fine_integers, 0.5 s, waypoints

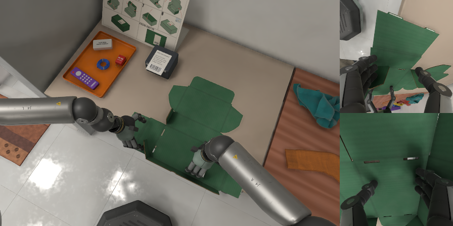R 540 -93 22, -3 13 -99, -100 -1 3, 85, tips 0 -52 145, 23 51 146, 0 50 147, -23 51 147. L 529 160 58, 25 -35 -90, 95 26 16, 85, tips 0 52 145, 23 -51 147, 0 -51 147, -23 -52 147. Base. Camera 346 -40 942, 33 14 -93, 44 -90 2
53995,-9287,2171,-21785,21616,1773,8516,0,-5249,14488,2303,5068,14646,0,5037,14672,-2303,5058,14659,52862,15996,5811,16723,21230,-1723,8528,0,5244,14490,2303,-5085,14717,0,-5054,14679,-2303,-5237,14691,0,0,0

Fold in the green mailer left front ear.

53818,-9410,1238,-21645,21629,1856,8587,0,-5302,14527,2303,5200,14788,0,5071,14670,-2303,5019,14654,52572,7570,4822,19459,21351,-2674,8549,0,5274,14487,2303,-5116,14716,0,-5051,14673,-2303,-4998,14589,-2,2,-2
